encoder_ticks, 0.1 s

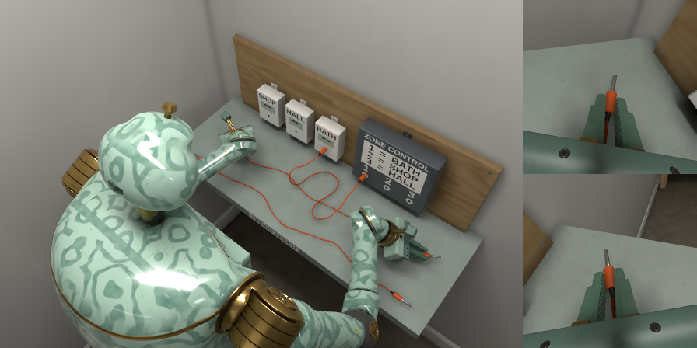R joints 32 21 -41 79 17 -111 -52, 540 -338 907, 40 -69 -61, -87 -49 -1, 12. L joints 24 12 -18 81 -3 -100 -74, 538 375 913, 40 69 -60, 87 -50 1, 12. Torso joints 429. Base. Camera -104 -436 2052, 40 44 -80, 66 -75 -8
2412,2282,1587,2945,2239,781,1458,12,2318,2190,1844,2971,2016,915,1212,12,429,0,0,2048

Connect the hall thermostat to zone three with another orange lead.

2405,2343,1552,3042,2267,818,1390,0,2295,2225,1815,3063,2063,939,1125,0,429,0,0,2048
